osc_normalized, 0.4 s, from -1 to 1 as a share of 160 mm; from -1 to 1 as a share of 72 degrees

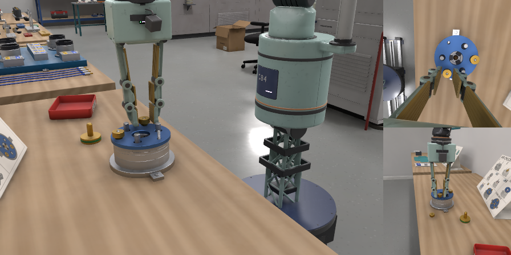R 802 385 949, 0 0 -100, 99 -10 0, 33. Camera 1084 1135 1231, -44 -82 -37, -88 48 -1

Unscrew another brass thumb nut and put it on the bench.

[0.000, 0.000, 0.000, 0.000, -0.001, -0.490, 0.63]
